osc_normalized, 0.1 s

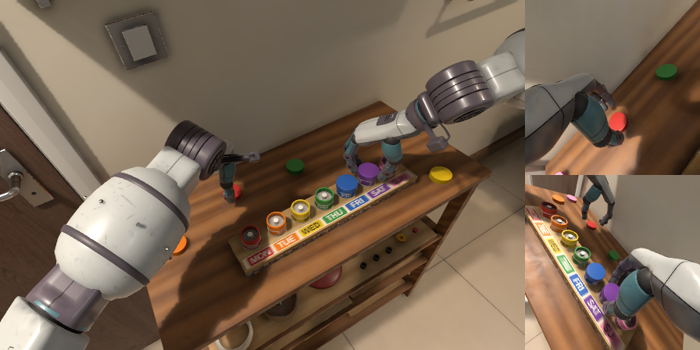R 608 -115 66, 0 0 -100, 86 50 0, 41, tips 22 27 153, 29 89 154, 6 87 154. L 766 185 45, 0 0 -100, -94 35 0, 63, tips 21 -16 153, 29 -99 154, 6 -99 154. Camera 245 283 609, 65 -23 -73, -45 -89 -11

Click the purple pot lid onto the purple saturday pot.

[0.000, 0.000, 0.000, 0.000, 0.000, 0.000, 0.33, 0.000, -0.032, 0.000, 0.001, 0.020, 0.001, -0.001, 0.014, 0.001, 0.000, 0.000, -0.036, 0.000, 0.000, 0.000, -0.05, 0.000, 0.000, 0.000, 0.000, 0.000, 0.000, 0.000, 0.000, 0.000]
